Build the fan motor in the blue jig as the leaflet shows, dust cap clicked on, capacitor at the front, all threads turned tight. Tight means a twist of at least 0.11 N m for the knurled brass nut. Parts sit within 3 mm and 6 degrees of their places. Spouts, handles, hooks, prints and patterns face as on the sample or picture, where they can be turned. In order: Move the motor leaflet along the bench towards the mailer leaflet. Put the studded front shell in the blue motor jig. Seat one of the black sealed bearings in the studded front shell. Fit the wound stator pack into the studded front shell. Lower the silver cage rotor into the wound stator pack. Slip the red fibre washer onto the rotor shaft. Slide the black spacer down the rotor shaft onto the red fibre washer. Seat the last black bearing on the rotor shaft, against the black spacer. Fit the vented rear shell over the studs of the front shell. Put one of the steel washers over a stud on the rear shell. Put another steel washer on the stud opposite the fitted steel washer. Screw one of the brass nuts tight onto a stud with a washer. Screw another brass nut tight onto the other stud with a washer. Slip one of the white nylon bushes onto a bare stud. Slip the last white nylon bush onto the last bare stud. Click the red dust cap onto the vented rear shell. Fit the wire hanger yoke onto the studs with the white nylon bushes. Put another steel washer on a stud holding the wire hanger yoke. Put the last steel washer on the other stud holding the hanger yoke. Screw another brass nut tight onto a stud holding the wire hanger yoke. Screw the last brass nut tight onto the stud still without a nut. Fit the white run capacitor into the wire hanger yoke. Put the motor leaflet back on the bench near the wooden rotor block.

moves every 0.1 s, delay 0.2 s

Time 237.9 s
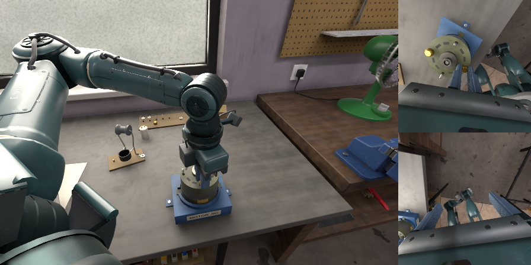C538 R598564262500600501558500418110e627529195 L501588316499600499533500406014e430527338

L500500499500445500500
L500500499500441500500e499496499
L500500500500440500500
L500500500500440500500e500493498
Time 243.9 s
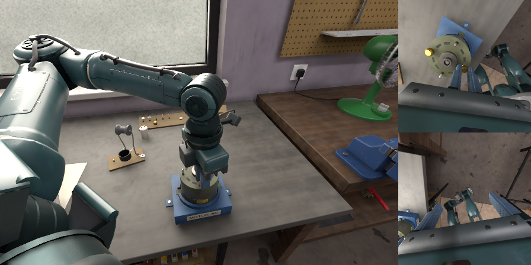C538 R598564262500600501558500418110e627529195 L501588316500600499544499410014e430527338

L500500501501524500500e499498500
L500500501500543500500
L499500501500534500500
L499500501500514500500
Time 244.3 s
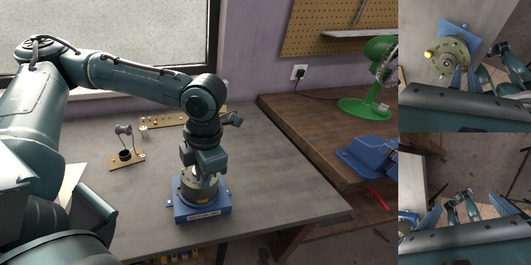C538 R598564262500600501558500418110e627529195 L502588316500600500532500405015e430527338

hold
hold
L500500501501499500510
L500500501501499500507
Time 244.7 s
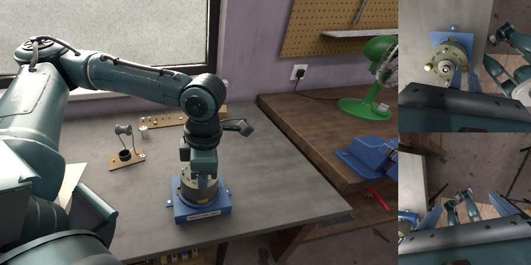C538 R598564262500600501558500418110e627529195 L501588316500600499502499400014e430528338

hold
L500500500500500500500
L500498501
L500488506500498499500
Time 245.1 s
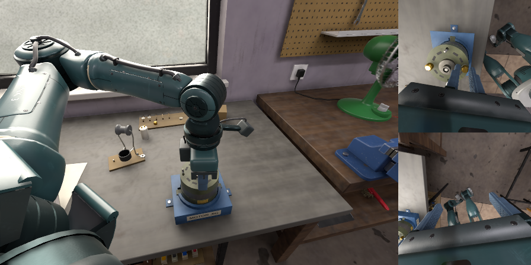C538 R598564262500600501558500418110e627529195 L502588316500600500502500400021e430528338

L499478514500495498500
L499480530500490496500
L499488546501485494500e479503492
L498496554501483492500e479505491
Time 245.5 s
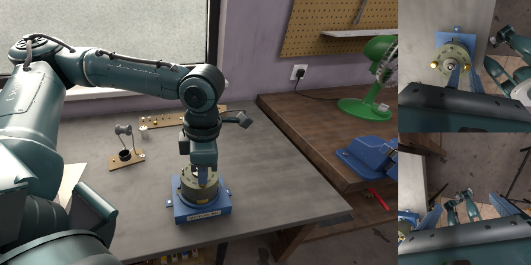C538 R598564262500600501558500418110e627529195 L501583318501600500505500400021e428527337

L498499556502482492500
L498501555503483492500
L498504554503483493500
L498507555504482493500
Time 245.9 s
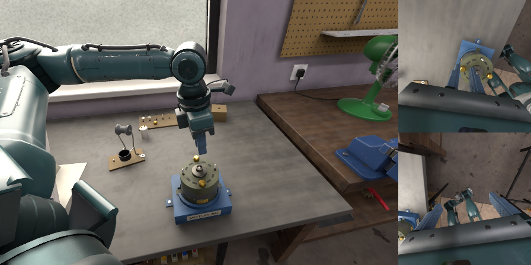C538 R598564262500600501558500418110e627529195 L501580339511599503528499404021e420529334

L498510555504482493500
L499513555505482493500
L499515555505482493500e504505503
L499516555506482493500e507502504
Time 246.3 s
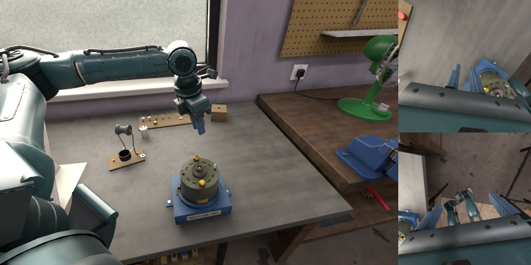C538 R598564262500600501558500418110e627529195 L500583362519597511551499414021e418532334

L499516555506482494500
L499517554507482495500
L499517554507482495500
L500517555507482495500
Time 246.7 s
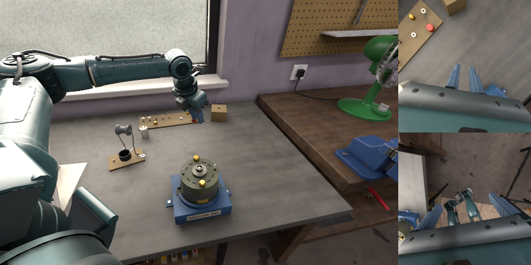C538 R598564262500600501558500418110e627529195 L499589385524594523572499430021e421534335

L500516554507483495500
L500516554508483496500
L500516555508482496500e534507510
L500516554508482497500
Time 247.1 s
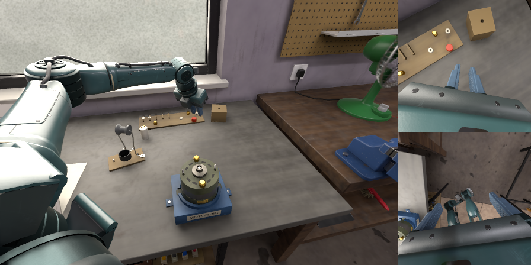C538 R598564262500600501558500418110e627529195 L498596408522590538587499451021e429538339

L500517554509483498500
L501520545507486498500
L501520534506489498500
L502513518
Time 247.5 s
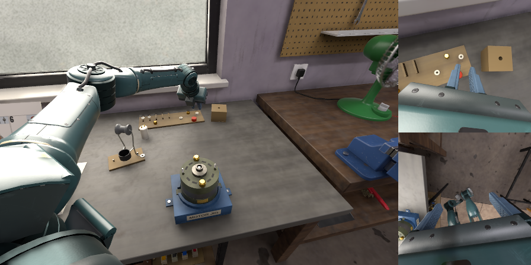C538 R598563262500600501558500418110e627529195 L497603431514584552596500474021e445542343

L503505505502498500500
L502501500
hold
L501502500
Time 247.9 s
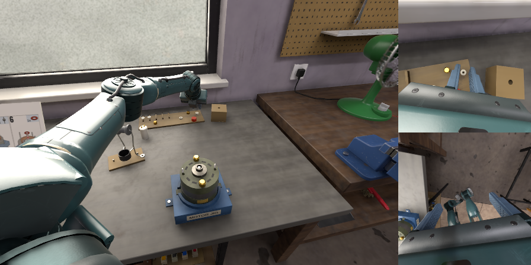C538 R598563262500600501558500418110e627529195 L497608440510581558599500484021e456548344

L502508499
L502514499
L501517500
L500514500
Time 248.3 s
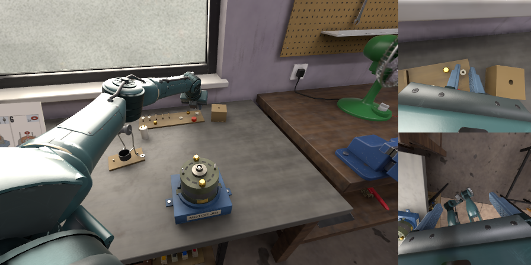C538 R598563262500600501558500418110e627529195 L497609440510581558599500484021e457549344

L500509500
L500504500
hold
L501500500
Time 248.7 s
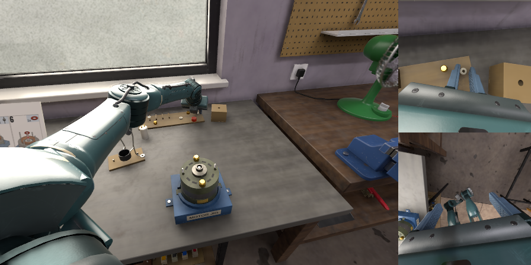C538 R598563262500600501558500418110e627529195 L498615440510581558599500484021e459552343

L501500500500500500479
hold
hold
L499500500
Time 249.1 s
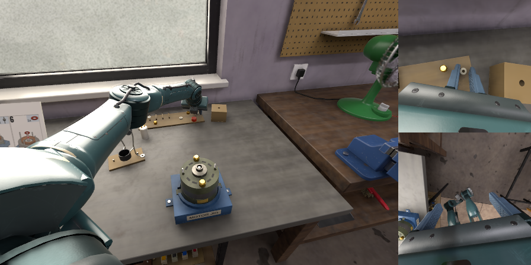C538 R598563262500600501558500418110e627529195 L498615440510581558599500484021e459552343

hold
hold
hold
hold
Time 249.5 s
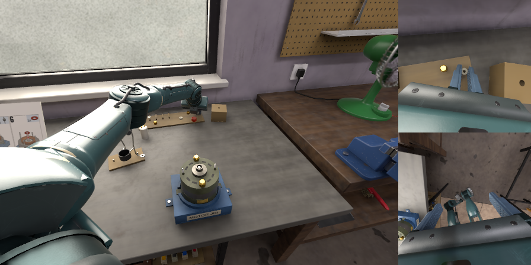C538 R598563262500600501558500418110e627529195 L498615440510581558599500484014e459552343

L501485497500498500500
L501470493499495500500
L502468485499490500500
Re500499500 L502479477500484500500e487475501
L503487473500481500500
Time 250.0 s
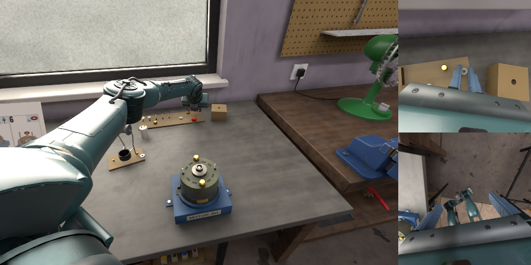C538 R598563262500600501558500418110e627529195 L498609438508581558599500487014e456548344

L503490472500480500500
L503493473499480500500
L504493473500480500500
L504493472500480500500
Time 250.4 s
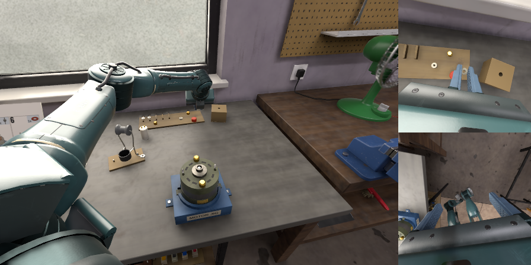C538 R598564262500600501558500418110e627529195 L499603428493581558599500512014e452540344

L504492472500480500500
L504492473499480500500
L504493472499480500500
L503493472499480500500
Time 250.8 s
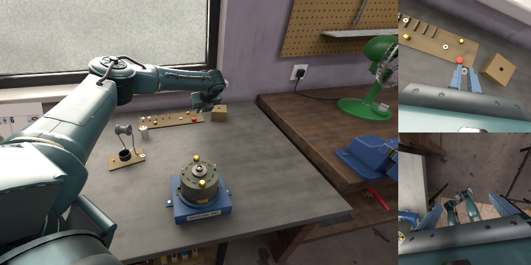C538 R598564262500600501558500418110e627529195 L500600417477581554592500539014e454537344

L504493473500480500500e515494499
L504492473500480500500e516493499
L503492473500481500500
L503492472499480500500
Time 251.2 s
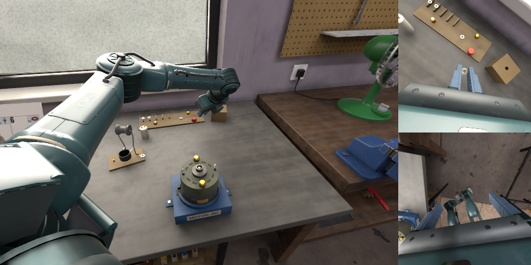C538 R598564262500600501558500418110e627529195 L502597405463581545577500564014e459535343

L503493473499480500500
L504493473499480500500
L504493473500481500500
L503492472500481501500e511495498
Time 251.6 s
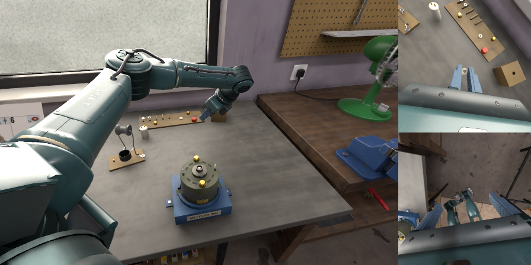C538 R598564262500600501558500418110e627529195 L503593393452581532556500583014e464534343

L503493472500481501500e512490497
L503492473500480500500e511485496
L503492473500480500500e508487496
L503492473499480500500e507487496
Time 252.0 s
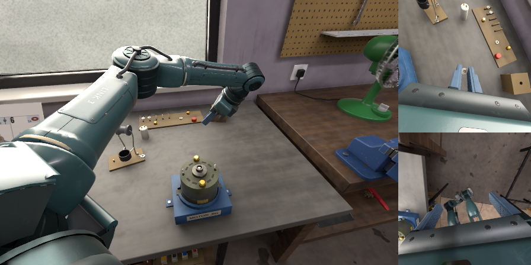C538 R598564262500600501558500418110e627529195 L505590382444581518531501595014e468531342

L504493472499480500500e505489496
L504492473500480500500e503491497
L504492473500481500500e501490497
L503492473499480500500e499491498
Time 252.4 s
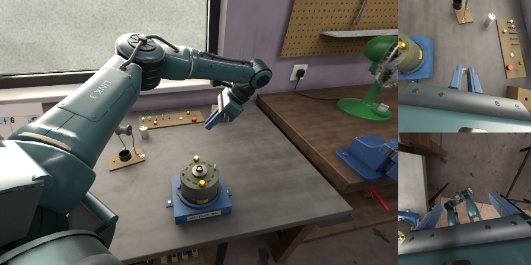C538 R598564262500600501558500418110e627529195 L506587370441581501502501600014e472526340

L503493472499480500500
L503493472500480500500
L504492473500481500500
L504492473500481500500
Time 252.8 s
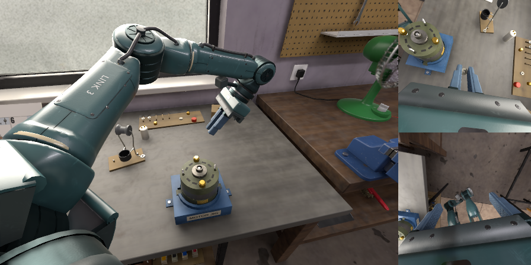C538 R598564262500600501558500418110e627529195 L508584359443581484474501596014e471523340

L503493473500480500500
L503492473500480500500e488494500
L503492473499480500500e487492499
L504492472499480500500
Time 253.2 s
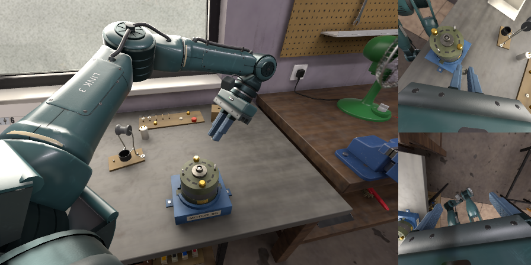C538 R598564262500600501558500418110e627529195 L509580347450581469448500585014e467522340

L503494473500480500500
L503499476500482500500
L503504479500485500500
L502505487499491500500
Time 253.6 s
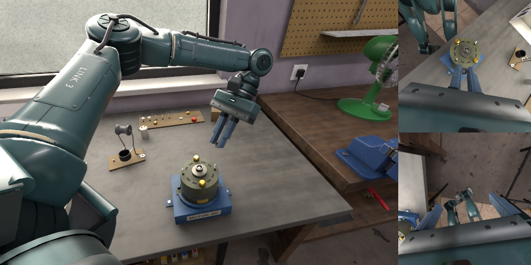C538 R598564262500600501558500418110e627529195 L511577336460581456426500567014e461519340

hold
hold
hold
L496504494
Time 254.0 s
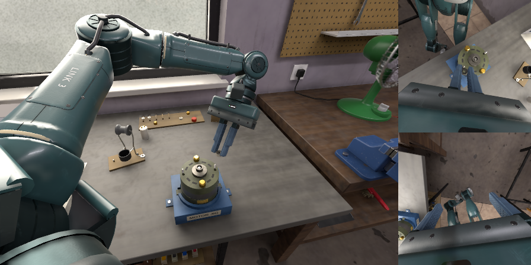C538 R598564262500600501558500418110e627529195 L511578330467580450417501556014e458519340

L493508489
L493510490
L496509495
L499508499
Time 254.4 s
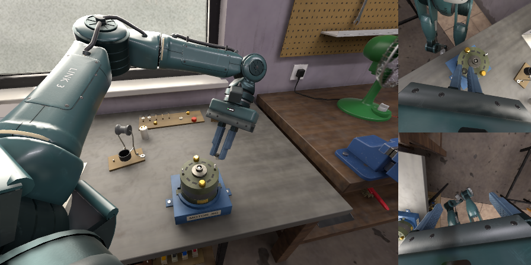C538 R598564262500600501558500418110e627529195 L510580328467580450417501556014e456520341

L500508500
L500509501
L500510500e501501500
L500512500
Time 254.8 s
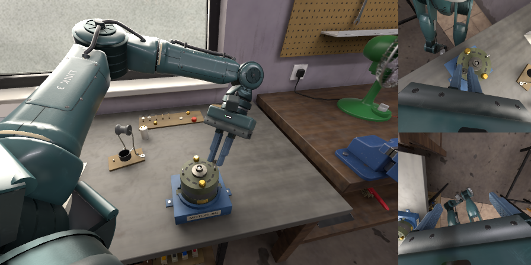C538 R598564262500600501558500418110e627529195 L509583327467580450417501556014e455521341

L500511500
L500507500
hold
hold
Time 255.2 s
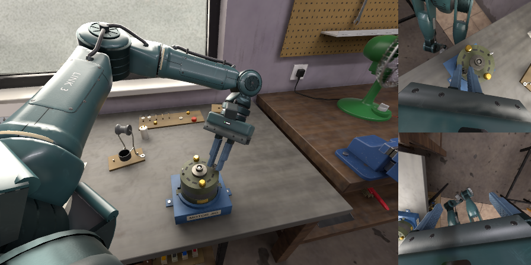C538 R598564262500600501558500418110e627529195 L509588327467580450417501556014e456523341

L500501500501500499510
L500501500501500499505
L500500500500500500500
hold
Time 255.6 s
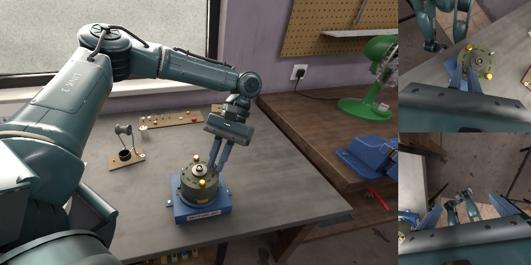C538 R598564262500600501558500418110e627529195 L509589327467581451417501556019e456523341

L500495500
L500487500
L498478506500503500500
L496473515501508499500
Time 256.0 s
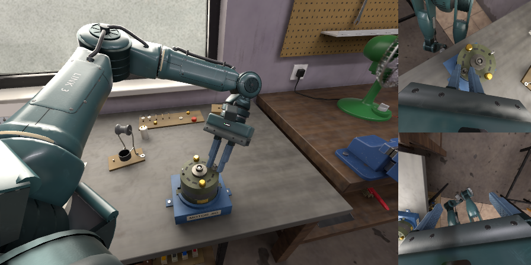C538 R598564262500600501558500418110e627529195 L509588327467580451417501556019e456523341

L493479523501513499503
L491492529501517499500e507496499
L490503533501520499500e508500500
L490508534502520499500e507503501
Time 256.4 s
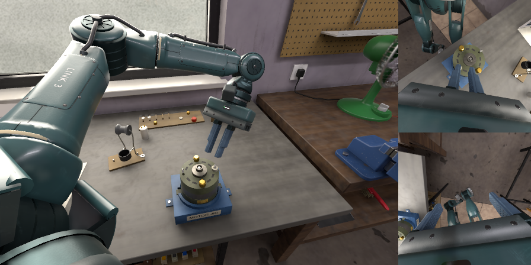C538 R598564262500600501558500418110e627529195 L507579332463581455423501564022e456519341

L489510533502520499500e505504501
L489510534501520499500
L490510534501519499500
L490511534501519498500
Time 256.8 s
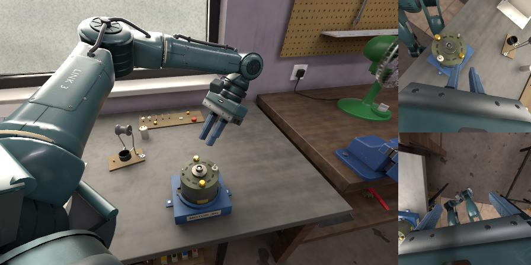C538 R598564262500600501558500418110e627529195 L503581346454583468445501583022e458520341

L490511533501520498500
L490510533501520498500
L490510533501520498500
L490510534501520498500
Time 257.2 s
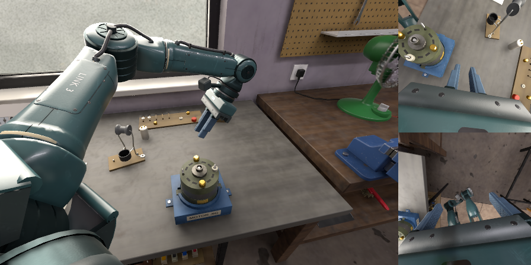C538 R598564262500600501558500418110e627529195 L499586360449584483470501595022e459523341

L489510534501520498500e497501501
L490510533500519498500
L490509533500519498500
L490510534500520498500
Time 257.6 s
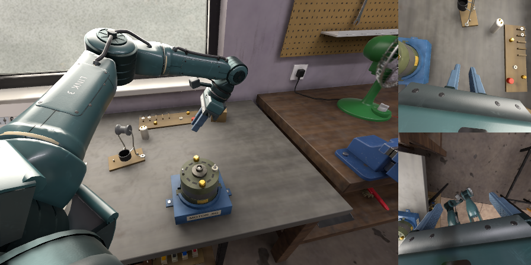C538 R598564262500600501558500418110e627529195 L495590374449586498498501600022e458525342

L490510534500520498500
L489510534500520498500
L489510534500520498500
L490510533500520498500
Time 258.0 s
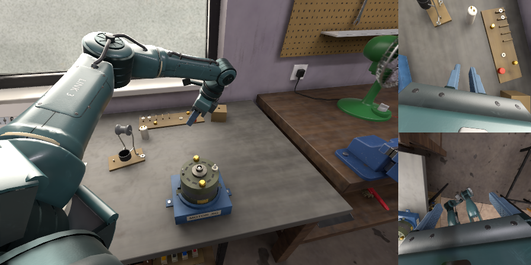C538 R598564262500600501558500418110e627529195 L490594388453588512526501597022e455527342

L490510534500520499500
L490510534499520499500e496505500
L490510534499520498500
L490510533499519498500
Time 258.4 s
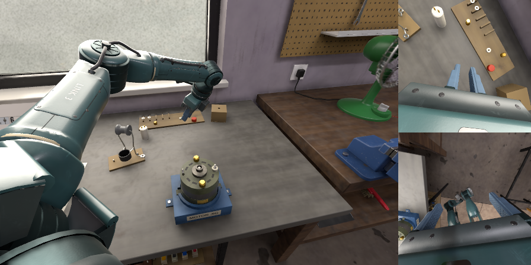C538 R598564262500600501558500418110e627529195 L486598402460589524552501585022e452530343

L490510533499519499500
L490510534499520499500
L491512532499519499500
L492516528500517499500
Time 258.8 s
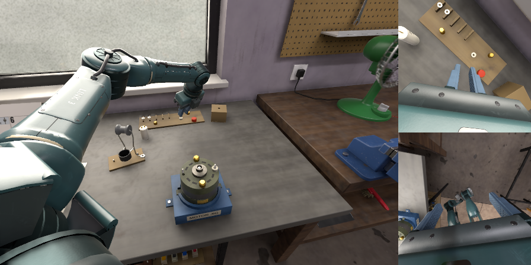C538 R598564262500600501558500418110e627529195 L482603417470590532574501567022e451534343

L494515519500512499500
L498509509
hold
hold
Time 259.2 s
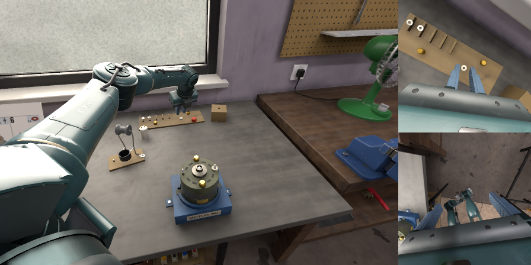C538 R598564262500600501558500418110e627529195 L478609428480591536588500548022e454541344

hold
L499508500
L498515500
L499517499
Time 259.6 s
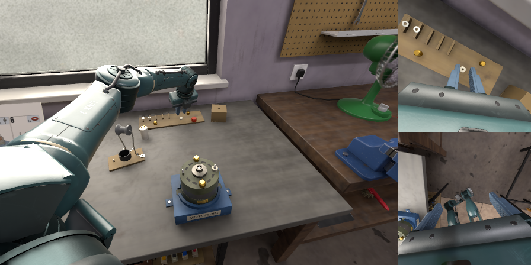C538 R598564262500600501558500418110e627529195 L478609429480591537588500547022e454542344

L500513500
L500509500
L500504500
hold
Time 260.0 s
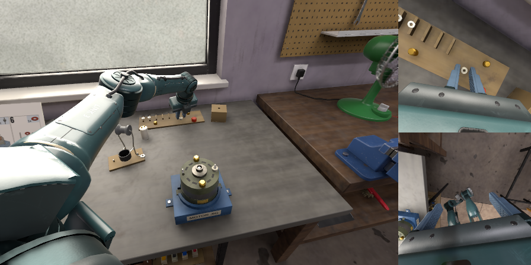C538 R598564262500600501558500418110e627529195 L478615428480591537588500548022e455545344

hold
L500501500500500500478
hold
L500500500
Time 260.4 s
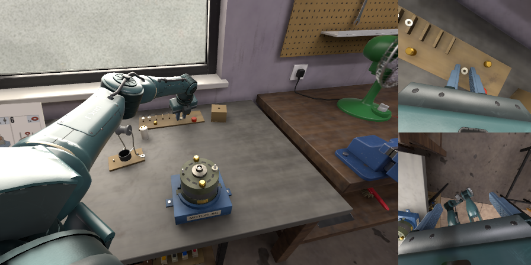C538 R598564262500600501558500418110e627529195 L478616429480591537588500548022e456546344

hold
hold
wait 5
L500489493500499500500
Re500500500 L502478484500497500500e481476500
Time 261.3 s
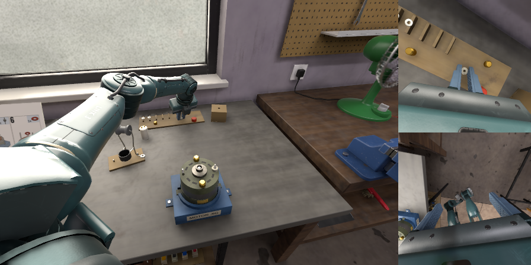C538 R598564262500600501558500418110e627529195 L478616429480591537588500548015e456546344

L503476470500494500500e473470498
L505483457499491500500e471475496
L506489450499490500500e472479494
L506491449499490500500e478482494
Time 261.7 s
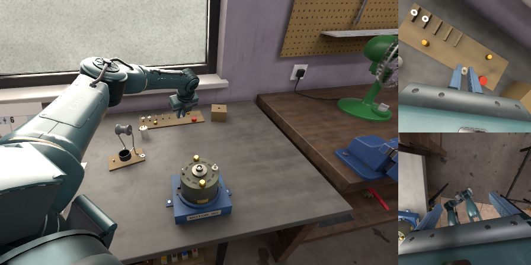C538 R598564262500600501558500418110e627529195 L479609419478591536585500553015e448538344

L506492448499489500500e481491495
L507491449499489500500e483499496
L507491449499489500500e488498497
L507491450499489501500
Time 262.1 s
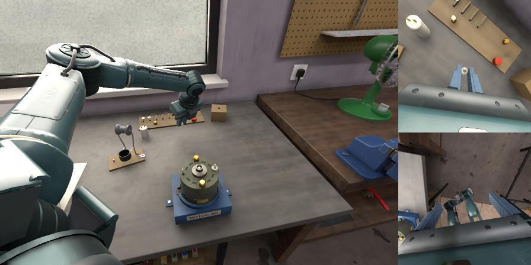C538 R598564262500600501557500418110e627529195 L481604398473591532576500565015e438531341

L507491449500490501500
L507493449500490500500
L506499457499491500500
L505504467499493500500
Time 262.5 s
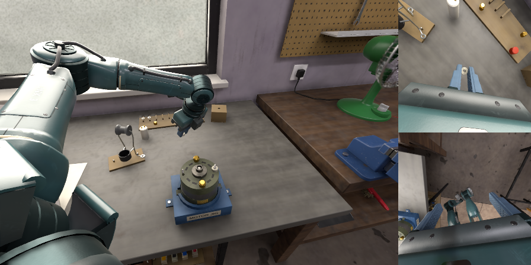C538 R598564262500600501558500418110e627529195 L484601377468591528566500575015e433530340

L503505480499496500500
hold
hold
hold
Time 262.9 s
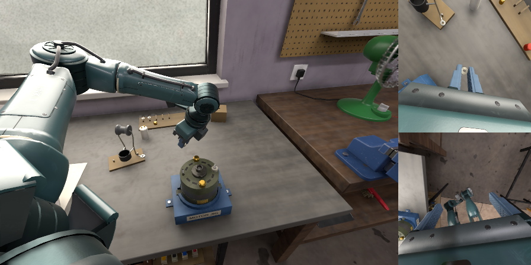C538 R598564262500600501558500418110e627529195 L486602365466591525560500580015e433530340

hold
R500499500
R500495500e500497501 L500495500e502492500
R500487500e500489501 L500487500e502483500
R500479500e500481501 L501478500e501478500
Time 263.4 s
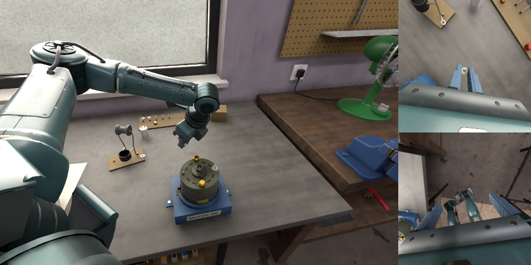C538 R598564262500600501558500418110e627529195 L486602365466591524560501580015e433530340

R500475500e500477501 L500476500e500478500
R500477500e500477500 L500477500e500478500
R500482500e500479499 L500482500e501480501
R500491500 L500491500e500488500
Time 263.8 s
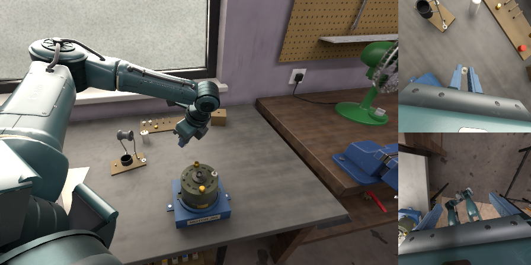C538 R598563262500600501558500418110e627530195 L486601365466591524560501580015e434528340

hold
hold
hold
hold
